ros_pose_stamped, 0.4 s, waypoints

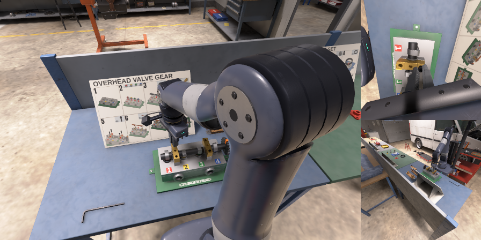R 411 82 144, 0 0 -100, 93 38 0, 11. Base. Head -11 46. Camera 19 137 666, 68 -14 -72, -20 -98 0
pose: {position: {x: 0.4111, y: 0.0818, z: 0.1438}, orientation: {x: -0.558, y: -0.830, z: 0.000, w: 0.001}}
gripper: {position: 0.0106}
base: {forward: 0.0000, left: 0.0000, turn_left: 0.000}
head: {pan: -0.200, tilt: 0.801}

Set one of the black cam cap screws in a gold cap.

pose: {position: {x: 0.4111, y: 0.0830, z: 0.1439}, orientation: {x: -0.882, y: -0.472, z: -0.001, w: 0.002}}
gripper: {position: 0.0003}
base: {forward: 0.0000, left: -0.0001, turn_left: 0.000}
